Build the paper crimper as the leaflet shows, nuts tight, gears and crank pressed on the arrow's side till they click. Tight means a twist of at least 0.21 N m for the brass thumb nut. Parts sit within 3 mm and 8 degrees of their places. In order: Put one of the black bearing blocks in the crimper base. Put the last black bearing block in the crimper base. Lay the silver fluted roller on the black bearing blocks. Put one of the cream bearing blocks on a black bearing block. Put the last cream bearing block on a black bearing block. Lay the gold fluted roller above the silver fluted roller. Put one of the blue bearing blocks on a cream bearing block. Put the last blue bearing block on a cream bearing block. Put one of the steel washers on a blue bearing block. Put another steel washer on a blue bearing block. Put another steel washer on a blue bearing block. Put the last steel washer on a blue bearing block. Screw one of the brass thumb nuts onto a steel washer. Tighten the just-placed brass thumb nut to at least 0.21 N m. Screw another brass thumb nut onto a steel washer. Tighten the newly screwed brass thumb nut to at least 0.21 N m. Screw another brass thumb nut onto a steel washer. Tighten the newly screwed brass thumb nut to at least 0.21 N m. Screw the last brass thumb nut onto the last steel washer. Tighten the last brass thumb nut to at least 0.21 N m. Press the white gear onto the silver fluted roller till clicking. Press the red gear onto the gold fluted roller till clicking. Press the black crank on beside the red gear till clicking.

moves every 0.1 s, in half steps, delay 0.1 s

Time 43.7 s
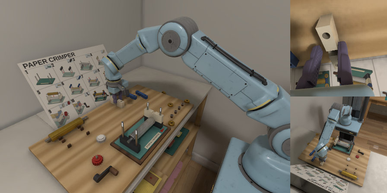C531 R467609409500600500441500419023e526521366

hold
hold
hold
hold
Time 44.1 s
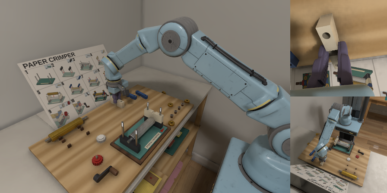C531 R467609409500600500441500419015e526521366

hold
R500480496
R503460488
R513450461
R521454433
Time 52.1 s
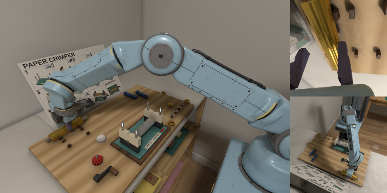C531 R429609360483598512579521442050e513528344

R498520504
R498510504
hold
hold
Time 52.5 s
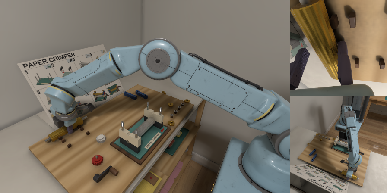C531 R428613360483598512579521442050e511531345

R500500498500500500460
R500500498500500500460
R500500500500500500460
R500500500500500500461
R502500500
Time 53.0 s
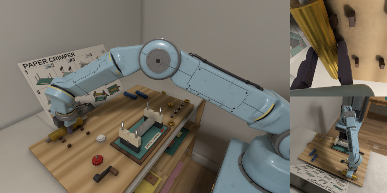C531 R428612360483598512579521442031e511531345

hold
hold
hold
R502476498
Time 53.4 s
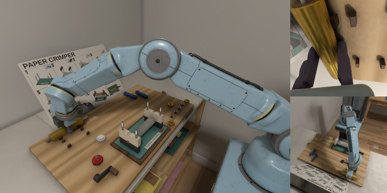C531 R428612360483598512579521443031e511531345

R508450499498500498500
R532426496498500498500
R560422497496500494500
R585430494496500494500
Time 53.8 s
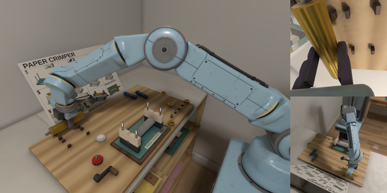C531 R433602359485598511579519442031e515525345

R599446494496500494500
R607458492496500494500
R609462492496500494500
R611464492494500494500
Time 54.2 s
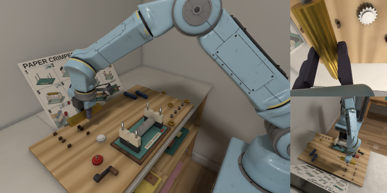C531 R454591358489599508580514442031e529505346

R611464492494500494500
R609464492496500494500
R609464490496500494500
R611468490496500494500
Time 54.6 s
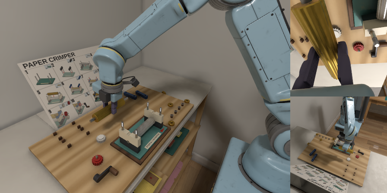C531 R478583356493600505581509442031e546490345

R609476492494500494500
R599508494494500494500
R585538494495500492500
R550552496496500494500
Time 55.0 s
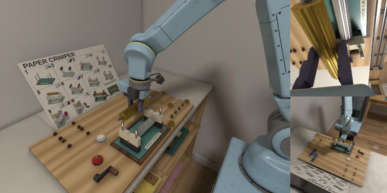C531 R500582354497600502581503441031e562480342

R522548498
R504528498498500498500
R500508500
hold
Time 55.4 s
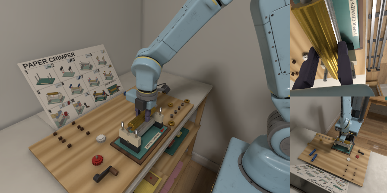C531 R504591354500600500581500441031e560481344

hold
R502506502
R502514502500500502500
R502520502
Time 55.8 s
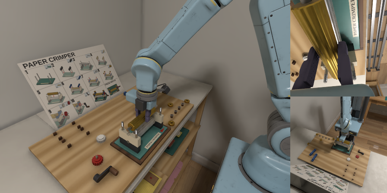C531 R505592354500600500581500441031e560482345

R500520502
R498518500
R500514498
R500506498
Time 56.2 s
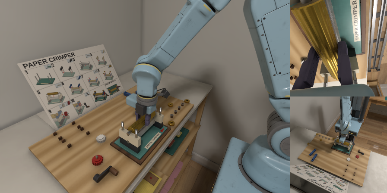C531 R504596354500600500581500441031e557483346

R500502500
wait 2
R500504500500500500513
hold
R500502500
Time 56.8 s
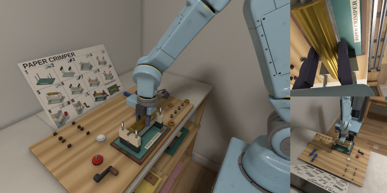C531 R504597354499600500581500441033e557484346

hold
hold
hold
R502486498
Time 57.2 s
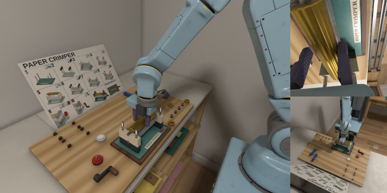C531 R504597354499600500581500441044e557484346

R502470500500502500486
R499454512500520500500
R491450533500540500500
R481470567500558500500
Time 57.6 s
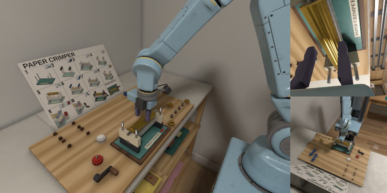C531 R504590356499600500575501434031e560482345

R473502592500570498500
R470524606498572498500
R472528604500568500500
R472530608502566500500e451542538
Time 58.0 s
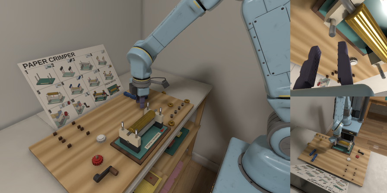C531 R499590376500600500533500406030e557485350

R470530606500566500500
R470530606500566500500
R472530604500566500500
R470530602502566500500
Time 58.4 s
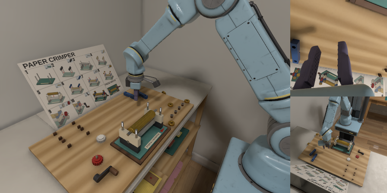C531 R493596399500600500484500401030e546495359

R472528600502562500500
R478522579500548500500
R486516555500534500500
R492508527502518502500
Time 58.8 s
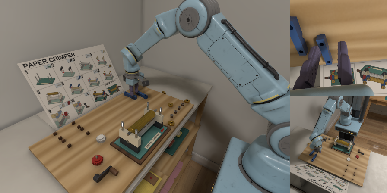C531 R487602418501600500446500416030e538508368

R497502510502506502500
hold
hold
R499512516
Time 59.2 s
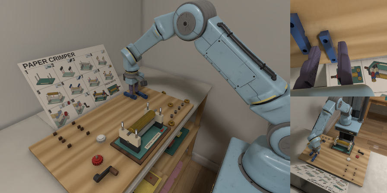C531 R487602420500600500441500419030e537511370

R500524530
R500536528
R501538514
R501532508500500500500
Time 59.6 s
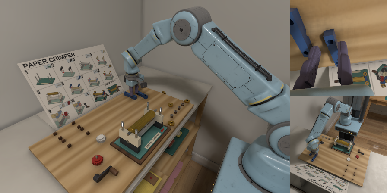C531 R487608425500600500441500419030e535515374

R504524506
hold
hold
hold
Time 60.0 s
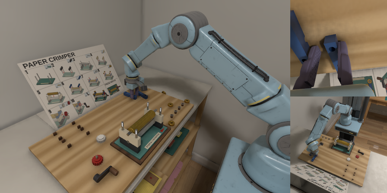C531 R487612426500600500441500419030e535518375

R500500500500500500470
hold
hold
hold
hold
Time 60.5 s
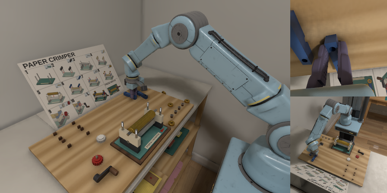C531 R487612426500600500441500419016e535518375

hold
hold
hold
R500482494
R501462484
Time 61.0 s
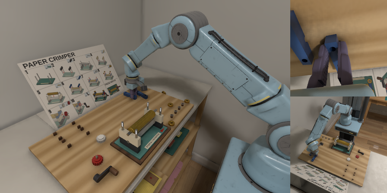C531 R487612426500600500441500419015e535518375

R504454454
R506460424
R507464406
R507466402
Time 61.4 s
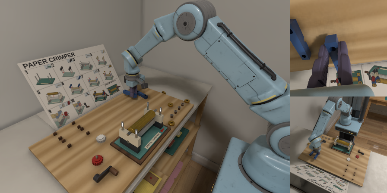C531 R488604416500600500441500419015e537509368

R508468400
R508468398
R510470400
R510470400
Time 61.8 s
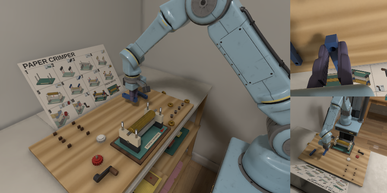C531 R489597395499600500441500419015e541497354

R507470402
R507470402
R508470400
R508470400
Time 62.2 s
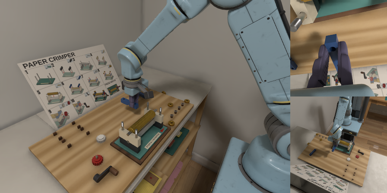C531 R491590373500600500441500419015e547488341

R508470400
R508470398
R507474402
R507478408
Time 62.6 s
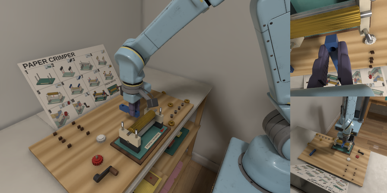C531 R493584352500600500441500419015e553482330

R505492432
R503504458
R501508482
hold
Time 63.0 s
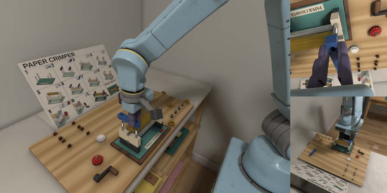C531 R494582337500600500441500419015e557480324

hold
hold
R500506500
R498512500
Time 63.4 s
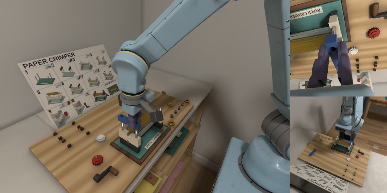C531 R494582336500600500441500419015e557480323

R498516500
R500512500
R502506500
hold
